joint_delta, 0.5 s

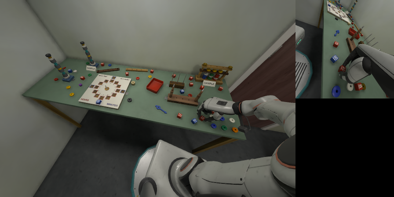R joints 27 -4 132 22 75 -140, 412 -32 810, 0 1 -100, 37 93 1, 10, tips 21 44 177, 22 88 178, 9 61 105, -14 57 94, -30 55 85. Torso joints 348. Base. Head 24 54. Camera 7 186 1405, 54 24 -81, 41 -91 0

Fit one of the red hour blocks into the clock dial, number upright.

R500500500500500500490t501515496i502486496m500500490r500500493l501501493
